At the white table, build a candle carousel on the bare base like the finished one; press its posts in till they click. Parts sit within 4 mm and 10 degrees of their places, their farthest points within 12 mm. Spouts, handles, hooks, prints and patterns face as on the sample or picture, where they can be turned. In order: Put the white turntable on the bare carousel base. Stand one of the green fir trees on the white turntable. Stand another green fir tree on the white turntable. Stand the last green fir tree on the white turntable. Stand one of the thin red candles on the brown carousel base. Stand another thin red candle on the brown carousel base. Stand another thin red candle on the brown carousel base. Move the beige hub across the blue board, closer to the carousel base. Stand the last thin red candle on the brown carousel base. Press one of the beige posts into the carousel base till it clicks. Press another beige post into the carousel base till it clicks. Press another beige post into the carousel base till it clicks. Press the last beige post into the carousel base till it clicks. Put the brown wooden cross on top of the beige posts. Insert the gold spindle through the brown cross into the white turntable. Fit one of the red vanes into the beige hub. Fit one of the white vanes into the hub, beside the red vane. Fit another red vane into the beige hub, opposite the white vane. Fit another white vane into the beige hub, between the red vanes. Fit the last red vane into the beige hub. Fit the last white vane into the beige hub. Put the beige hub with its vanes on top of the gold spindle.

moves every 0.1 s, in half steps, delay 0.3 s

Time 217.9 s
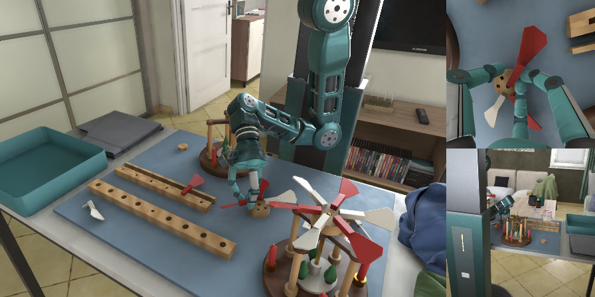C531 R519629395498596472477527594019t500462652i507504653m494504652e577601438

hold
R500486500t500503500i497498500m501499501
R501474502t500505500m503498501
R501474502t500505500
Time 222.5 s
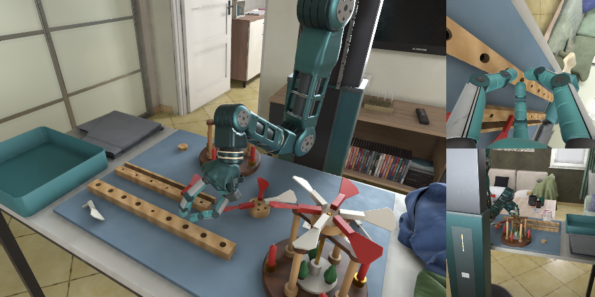C531 R481622372433568471426439528014t500485652i513508652m487508652e553601428

R443502489534442520500
R444504493533442516500
R446504494530442512500
R449506497528442511500
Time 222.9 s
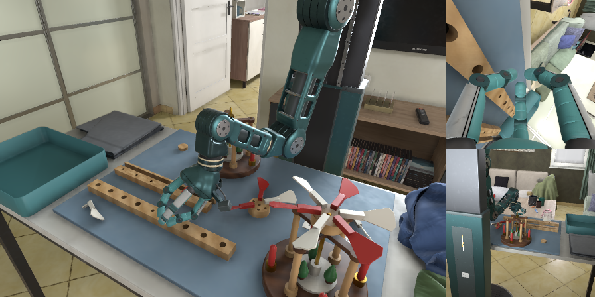C531 R468622369434563459438424482014t500485652i513508652m487508652e543599422

R452506501527440509500
R454506504527438507500
R455504508527438507500
R458502512529436509500
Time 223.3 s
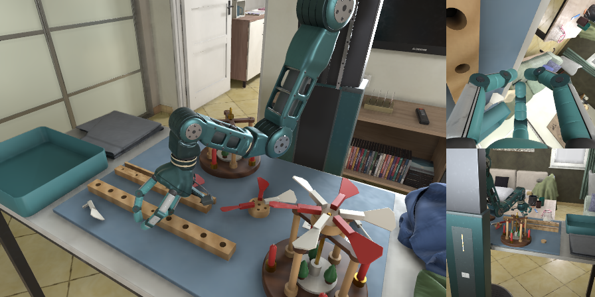C531 R457623368448568448461427443014t500485652i513508652m487508652e532595418

R460500513531436508500
R461496517533438508500
R464494518534438509500
R468492519534438509500
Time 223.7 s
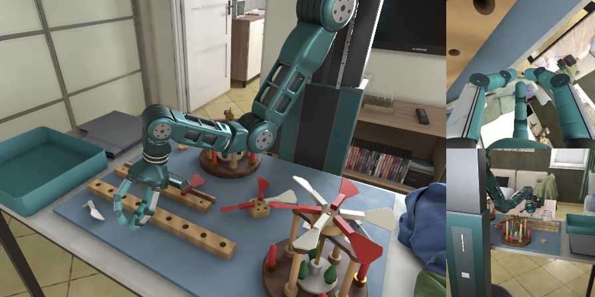C531 R448624369470577444498440420014t500485652i513508652m487508652e520588415

R468492519533438508500
R468492519533438508500
R468494521531438508500
R467496522531436508500
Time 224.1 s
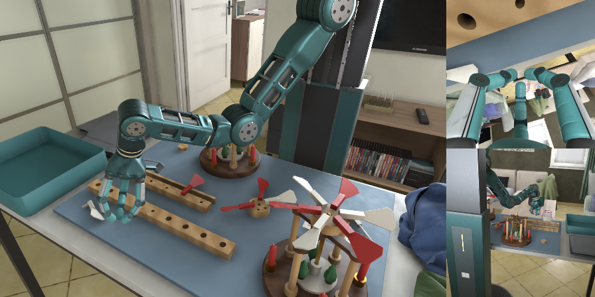C531 R441623374489588454539462416014t500485652i513508652m487508652e511581412

R465498522529436509500
R461502523529436509500
R461506523527438509500
R462506521525446510500
